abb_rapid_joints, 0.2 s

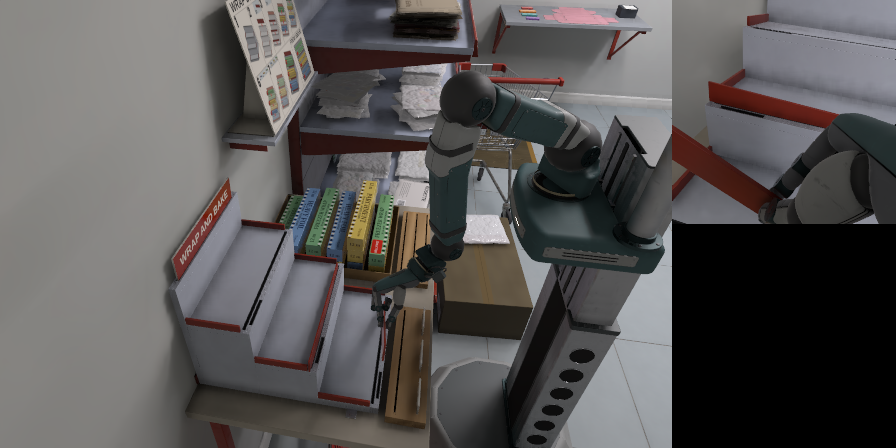R joints -32 57 132 -58 48, 430 269 987, 6 56 -83, 100 -8 2, 0, tips 15 37 125, 17 52 126, 7 44 68. Torso joints 865. Base. Camera 406 985 1845, 15 -77 -62, -98 -18 -1
MoveAbsJ [-31.6,56.5,132.3,-58.3,47.9], vmax, fine, tool0;
g_MoveTo 0.0;
Set_thumb [15.0,37.1,125.2];
Set_index [16.9,51.8,125.7];
Set_middle [6.5,43.6,68.1];
Set_torso [865.5];
Set_base [0.0,0.0,0.0];

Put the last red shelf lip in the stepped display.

MoveAbsJ [-33.6,63.0,127.0,-60.9,50.8], vmax, fine, tool0;
Set_thumb [15.9,42.9,122.7];
Set_index [17.4,46.7,124.0];
Set_middle [6.5,43.6,68.0];
